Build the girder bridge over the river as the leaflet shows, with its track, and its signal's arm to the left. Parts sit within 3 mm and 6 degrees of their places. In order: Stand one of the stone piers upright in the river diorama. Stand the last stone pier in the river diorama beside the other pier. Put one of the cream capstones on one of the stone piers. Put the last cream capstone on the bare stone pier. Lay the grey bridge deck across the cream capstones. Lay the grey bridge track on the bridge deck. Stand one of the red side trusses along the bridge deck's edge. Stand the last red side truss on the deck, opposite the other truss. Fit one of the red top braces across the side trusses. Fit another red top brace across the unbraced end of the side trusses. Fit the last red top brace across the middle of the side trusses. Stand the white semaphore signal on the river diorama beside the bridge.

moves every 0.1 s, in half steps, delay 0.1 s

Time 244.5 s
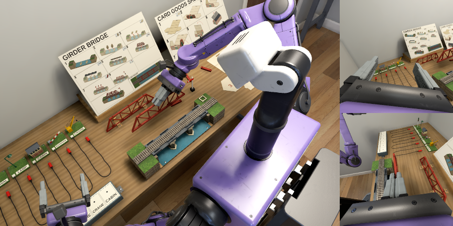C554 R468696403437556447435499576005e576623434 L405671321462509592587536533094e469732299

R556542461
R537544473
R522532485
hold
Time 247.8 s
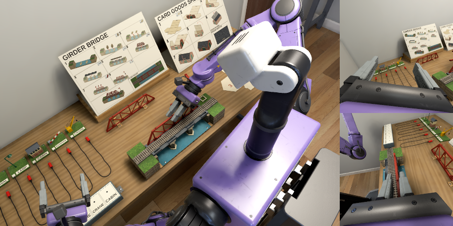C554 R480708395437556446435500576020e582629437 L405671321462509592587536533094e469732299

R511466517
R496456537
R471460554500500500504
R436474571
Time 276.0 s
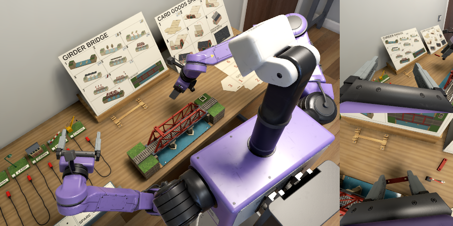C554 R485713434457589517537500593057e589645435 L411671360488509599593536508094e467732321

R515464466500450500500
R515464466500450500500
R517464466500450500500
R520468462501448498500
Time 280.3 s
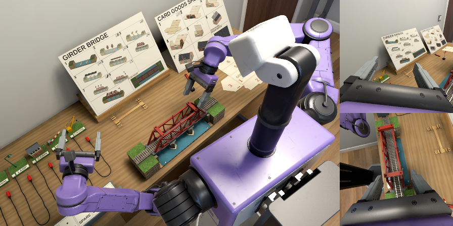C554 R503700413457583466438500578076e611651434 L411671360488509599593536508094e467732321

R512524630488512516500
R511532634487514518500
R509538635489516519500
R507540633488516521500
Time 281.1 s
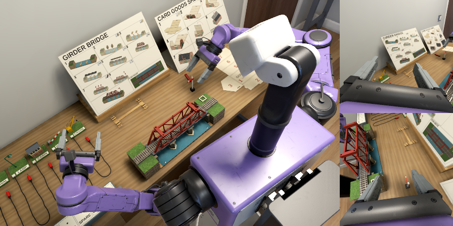C554 R506710453437568463450500587079e615663434 L411671360488509599593536508094e467732321

R499558625490516520500
R496562621493514517500
R492566603495510514500
R487564579497508510500
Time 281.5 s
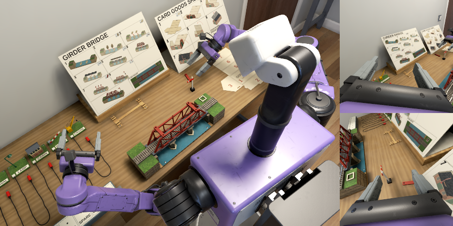C554 R506719473427559465457500590079e608670436 L411671360488509599593536508094e467732321

R488548548
R491528523
hold
R497502500
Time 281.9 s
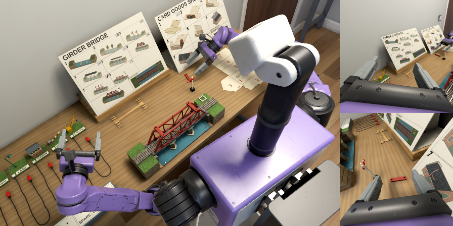C554 R504727481425556466459500591079e598676437 L411671360488509599593536508094e467732321

hold
hold
R486524495500500497500
R475548487
R467562484
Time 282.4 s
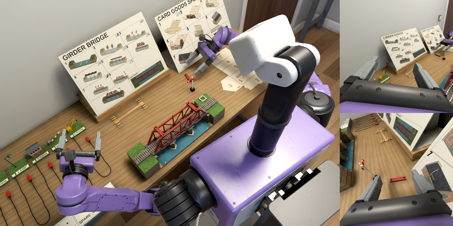C554 R504727481425556467459500591079e597676437 L411671360488509599593536508094e467732321

R469558485
R475544490
R483532493
hold
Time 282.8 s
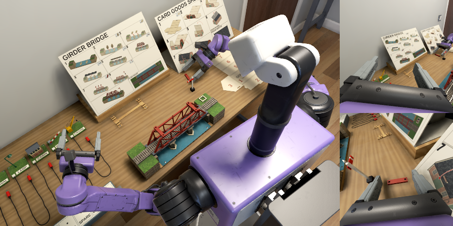C554 R499736479425557466459501591079e592681436 L411671360488509599593536508094e467732321

hold
R498504499
R500502500500500500465
hold
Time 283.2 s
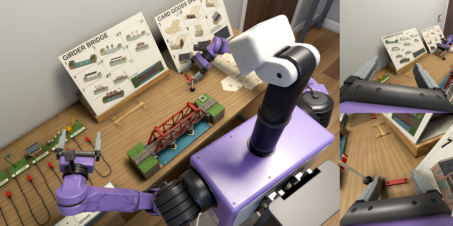C554 R498739479425557466459500591079e591682436 L411671360488509599593536508094e467732321

hold
hold
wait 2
R498478499
R497454498
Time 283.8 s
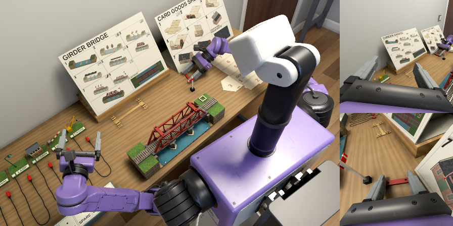C554 R498739479425557466459500591057e591682436 L411671360488509599593536508094e467732321

R493422493500498500500
R486402482500496500500
R477390461500492500500
R467386439500490500500
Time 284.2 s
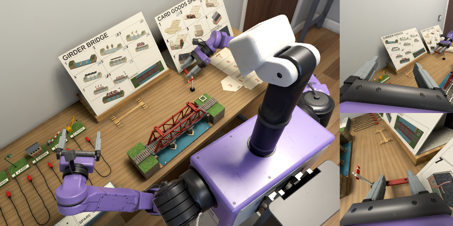C554 R496727477426557466458500591057e594677437 L411671360488509599593536508094e467732321

R462394413500488500500
R460404395500488500500
R462420379500488500500
R465432371500486500500
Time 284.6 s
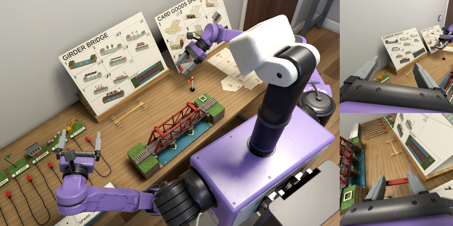C554 R490710464428557462453500588057e598669438 L411671360488509599593536508094e467732321

R471444363500486500500
R474452358499486502500
R480462354499486502500
R483470352499486502500e510474497
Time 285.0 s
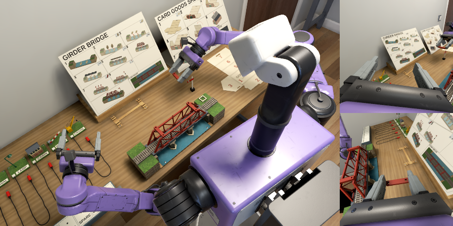C554 R485701442431558457447500585057e602665437 L411671360488509599593536508094e467732321

R489476351500486500500e504474498
R492482351500486500500
R495488350500486500500
R500494354500488500500
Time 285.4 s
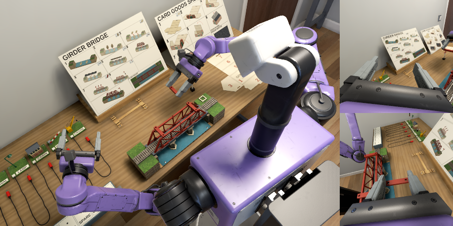C554 R483698418434557452441499581057e603661437 L411671360488509599593536508094e467733321

R503502366
R506508386500494500500
R507516411
R506522433
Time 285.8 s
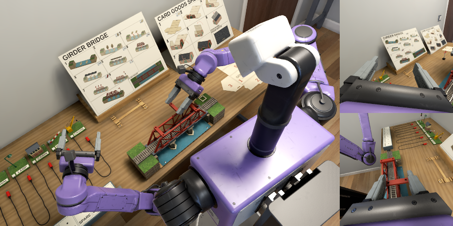C554 R484698396436558449437499578057e601658437 L411671360488509599593536508094e467733321

R505518459497498500500
hold
hold
hold
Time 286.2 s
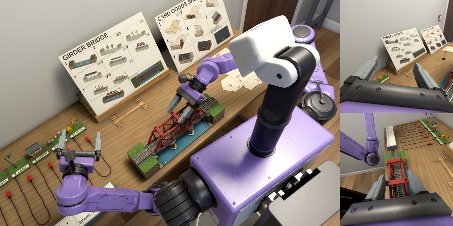C554 R484701391437557448436500577057e600659437 L411671360488509599593536508094e467733321

hold
R500504500501500498500
R500508500
R500510500
R500512500
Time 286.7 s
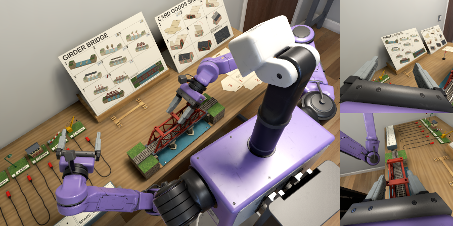C554 R484701391437557448436500577057e600659437 L411671360488509599593536508094e467733321

R500516500
R500518500
R500514500
hold
